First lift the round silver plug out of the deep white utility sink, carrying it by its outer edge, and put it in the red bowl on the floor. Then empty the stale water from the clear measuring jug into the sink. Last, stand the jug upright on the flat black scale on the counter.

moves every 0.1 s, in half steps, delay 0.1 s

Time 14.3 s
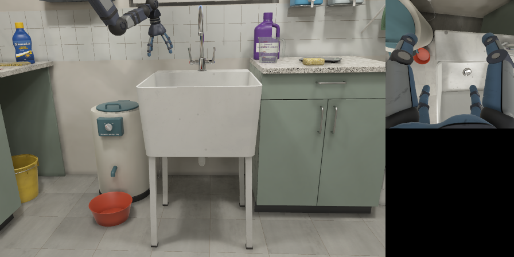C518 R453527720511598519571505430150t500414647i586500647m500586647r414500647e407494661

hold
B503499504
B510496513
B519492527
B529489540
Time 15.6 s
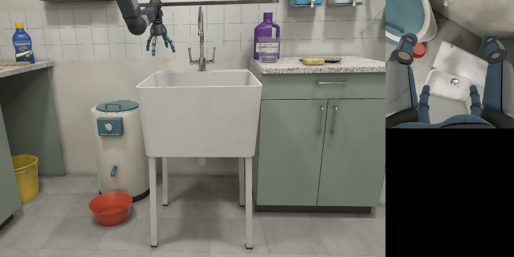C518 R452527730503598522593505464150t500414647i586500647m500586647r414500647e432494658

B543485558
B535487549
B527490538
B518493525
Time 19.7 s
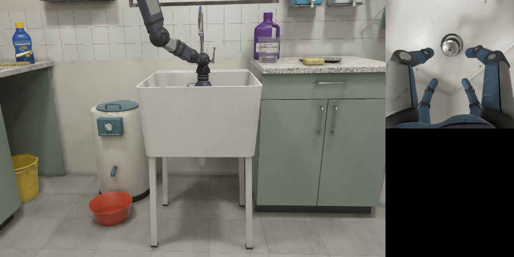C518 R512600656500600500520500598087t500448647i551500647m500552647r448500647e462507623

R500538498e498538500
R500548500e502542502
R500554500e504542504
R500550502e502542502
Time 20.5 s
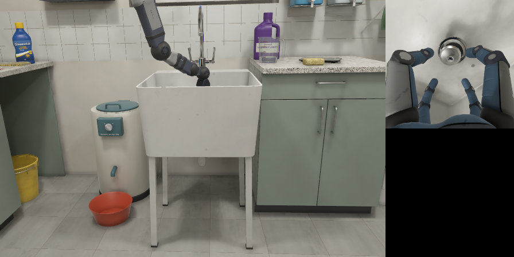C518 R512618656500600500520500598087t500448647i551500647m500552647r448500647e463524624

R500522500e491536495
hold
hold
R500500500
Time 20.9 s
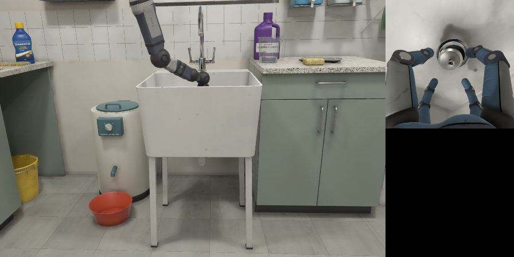C518 R512623656500600500520500598087t500448647i551500647m500552647r448500647e462531623

hold
hold
R500510500
R500518502
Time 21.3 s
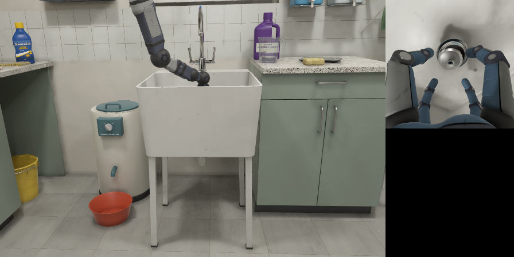C518 R512623656500600500520500598087t500448647i551500647m500552647r448500647e462531623

R502526502
R502530502
R502532502
R502532504
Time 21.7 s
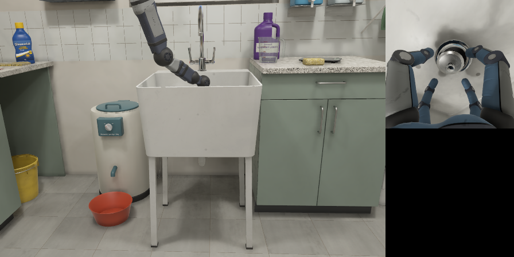C518 R512629656499600500520500598087t500448647i551500647m500552647r448500647e465529625

R502526502
R500518500
hold
hold
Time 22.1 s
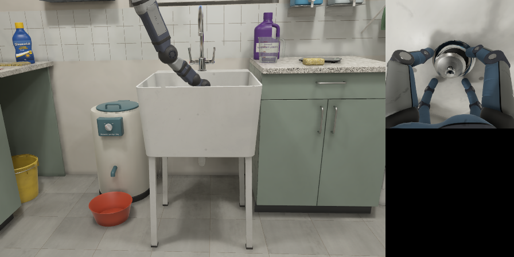C518 R513633657500600500520500598087t500448647i552499646m501551646r449499646e470527629

hold
R498500498t500504500i496501500m499497500r503501500
R496496498t500505500i495501500m499495500r505501500
R498494498t500505500i495500500
R500496500t500505500i495500500m500495500r505500500
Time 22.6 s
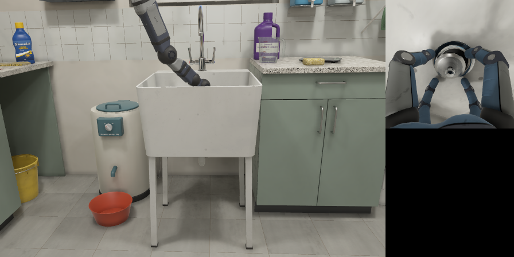C518 R512633657500600500520500598080t500452647i549500647m500548646r452500646e470528628

Rt500505500i495500500m500495500r505500500
Rt500505500i495500500m500495500
Rt500506500i495500500m500495500r504500500
Rt500506500i495500500m500495500r504500500
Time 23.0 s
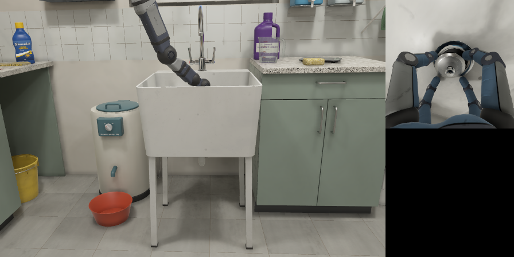C518 R512632657500600500520500598069t500458647i544500647m500543647r457500646e469528628

Rt500506500i495500500m500495500r504500500
Rt500506500i495500500m500495500r504500500
Rt500501499i495500500m500499500r504500500
Rt500500499i499500500r504500500
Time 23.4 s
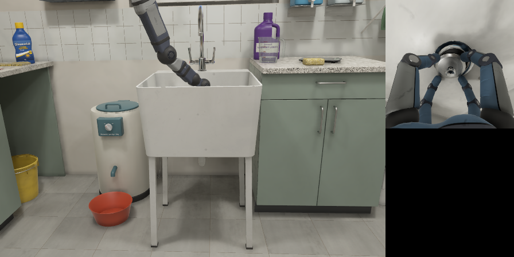C518 R512632657500600500520500598059t500463647i539500647m500539647r462500646e469528628

Rr504500501
Rt500501500i498500500m500499500r501500500
Rt500506499i490500498m500491498r508500498
hold
Rt500506499m500491498
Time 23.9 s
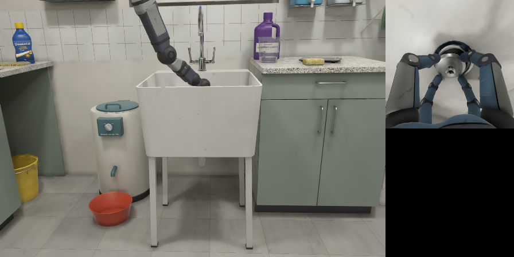C518 R512632657500600500520500598056t500465646i537500647m500537646r465500646e469528628

Rt500505499i490500497m500492498r508500498
Rt500505499i489500497m500491498r508501498
R500494498t500505498i488500496m500490497r510501497
R500478500t500506498i486500496m500489497r511501497
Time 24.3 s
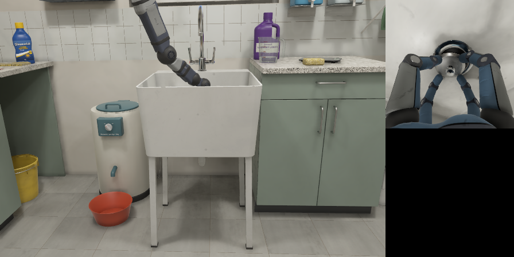C518 R513632657500600500520500598050t500468646i536500646m500534646r467499646e469528628

R504452502500500498500t500507497i485501495m500487496r512501496
R504428504502502496500t500508498i484501495m500486496r514500496
R508412503505506491500t500509497i482501494m500485495r515500495
R513402505509510489500i481501493m500484494r516500494
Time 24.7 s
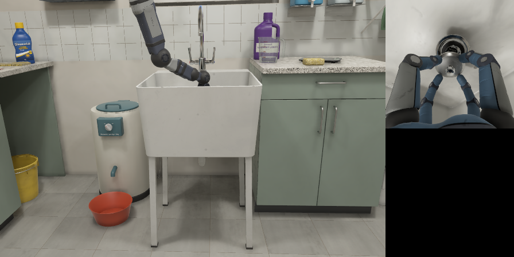C518 R513620657502600501522498598050t500468646i536499646m500534646r467500646e462530624

R517398508512516483500t500511496i480501493m500482494r517500494
R519398508516520478500i478501492m500481493r518500493
R511398505520520478500t500512495m500480492r520500492
R508396499520520478500t500513495i476501491m500479492r521500492
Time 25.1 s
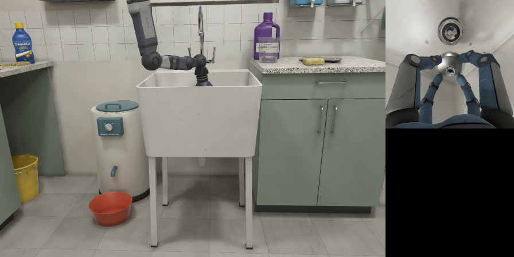C518 R517598659516598510532485594050t500468646i536499646m500534646r467500646e452533617

R501398494518518480500t500514494i475501490m500477491r522500491
R497402492518516482500t500515494i473501489m499476490r523500490
R493402491519516484500t500516494i472501489m499475490r524500490
R491398491519516484500t500517493i471501488m499474489r525500489
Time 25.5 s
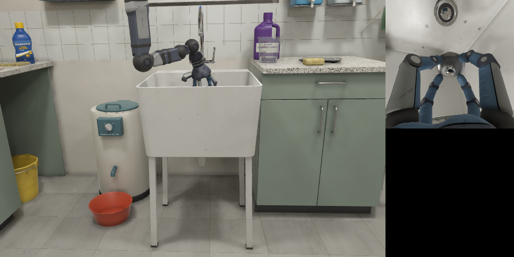C518 R517576658532593521540467585050t500468646i536499647m501534646r467500646e443534611

R491396489517516484500i470501487m499473488r526500488
R491398487517514484500t500518492i469501486m499472487r527500487
R491414489515510487500t500519492i467501486m499471487r529500487
R491436493511508491500t500520491i466501485m499469486r530500486
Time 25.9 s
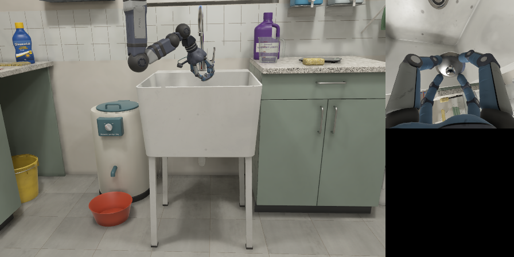C518 R516553656545585528544452576050t500468646i536499647m501534646r468500646e438533608

R498464496507506493500t500521491i465501484m499468485r530500485
R500488498
hold
hold
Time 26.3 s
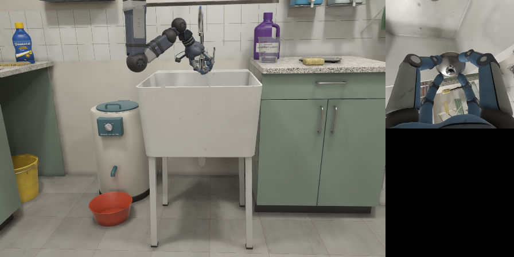C518 R515547655549582530545447572049t500469646i537498647m503534646r468501646e437533607

hold
R500500500 B496505500
B489515500
B481527500
B475538500
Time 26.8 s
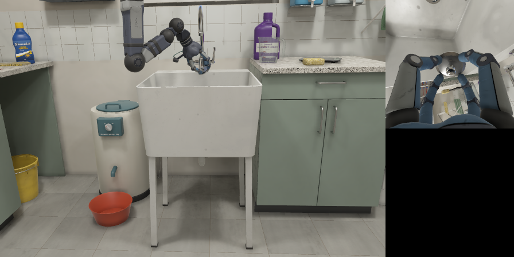C518 R510547657549582530545447572049t500469646i537498647m503534646r468501646e434533608

B470545501
B467549501
B466548500
B469544500
